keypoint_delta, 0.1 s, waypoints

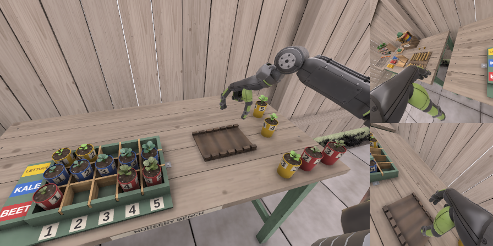R 171 320 486, -11 99 -8, -67 -2 74, 68, tips 15 5 125, 23 88 125, 6 88 125, -10 40 66, -22 39 60. L -556 247 21, 0 100 1, 87 0 -50, 96, tips 15 12 123, 21 -106 124, 4 -106 125, -13 -107 122, -28 -104 102. Base. Head -25 38. Camera 1285, 0 61 79, 100 0 0

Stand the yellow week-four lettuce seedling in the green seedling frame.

R641500539490500501506500503t500500500i500500500m501499500r500500500l501500500 L499500500500501500501501501 B500500500 E499500
